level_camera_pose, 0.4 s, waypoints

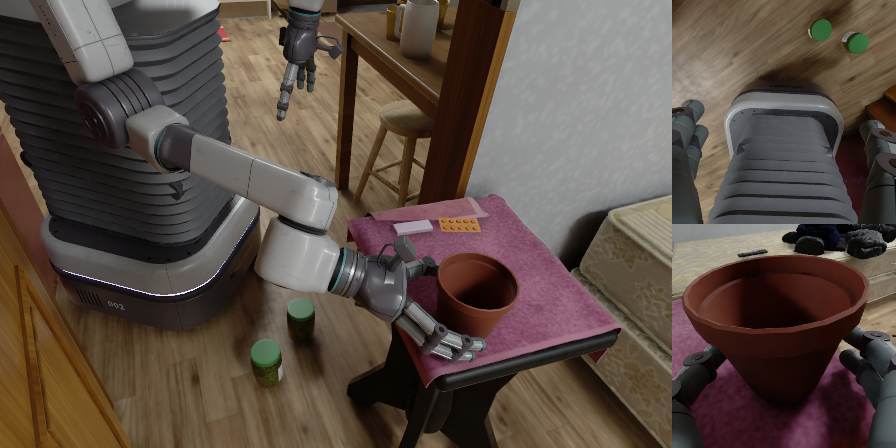R 184 451 369, 95 31 -9, -9 0 -100, 96, tips 0 -57 146, 12 56 147, -12 56 147. L -69 398 876, -13 99 4, -27 0 -96, 126, tips 0 75 145, 12 -74 147, -12 -74 147. Camera 1012, 3 64 77, 100 -5 0
R546613342595531491491500400096t500500500i500500500m500500500 L483599469487599504473500404126t500500500i500500500m500500500

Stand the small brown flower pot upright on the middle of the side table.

R546613343595531491490500400082t500507500i500491500m500491500 L483600469
